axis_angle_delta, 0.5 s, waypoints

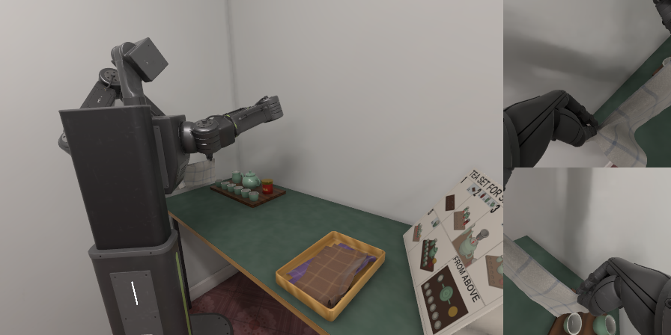R 491 -137 213, 0 0 -100, 81 59 0, 0, tips 13 31 103, 20 38 104, 4 38 102, -8 36 47, -18 35 43. L 371 24 212, 0 0 -100, -83 -56 0, 0, tips 13 -32 103, 21 -39 105, 3 -40 103, -9 -36 47, -18 -35 43. Base. Camera -707 -349 483, 96 0 -27, -2 -100 -6

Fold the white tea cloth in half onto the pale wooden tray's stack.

right position: -0.1 -0.1 0.9; rotation: -0.44 0.54 -0.72 0.7; thumb: 0.3 2.5 -1.2; index: -0.6 -1.3 -0.7; middle: 0.0 -0.8 -0.5; ring: 0.0 -0.1 0.0; little: 0.0 0.0 0.0
left position: -0.1 -0.1 0.9; rotation: 0.78 0.63 0.01 0.1; thumb: 0.4 -2.6 -1.3; index: -0.6 1.4 -0.7; middle: 0.1 0.8 -0.4; ring: 0.0 0.1 0.0; little: 0.0 0.1 0.0
base: 0.0 0.0 0.0
